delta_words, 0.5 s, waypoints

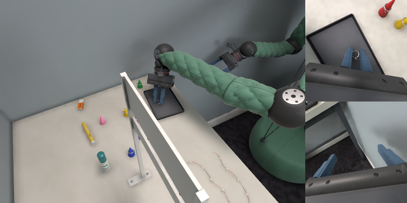R 314 766 986, -85 48 -20, -16 12 98, 110. L -12 686 677, -16 88 -45, -94 1 35, 19. Camera 1506, -4 71 70, 100 5 0

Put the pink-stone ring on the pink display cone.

R right 0 tipaway 0 L left 13 up 44 near 5 cw 4 tipleft 1 close 6
